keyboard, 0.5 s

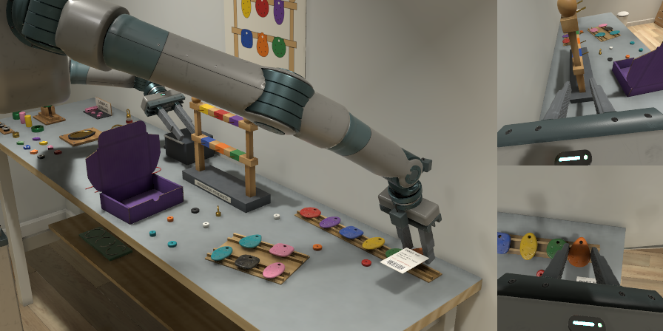R 368 777 1289, 28 92 26, 63 3 -78, 49. L -199 699 1863, 56 50 -66, -76 0 -64, 42. Base. Camera 826, -1 40 92, 100 2 0

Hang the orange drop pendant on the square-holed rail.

R> a88 r11 w90 i22 q8 l10 x6
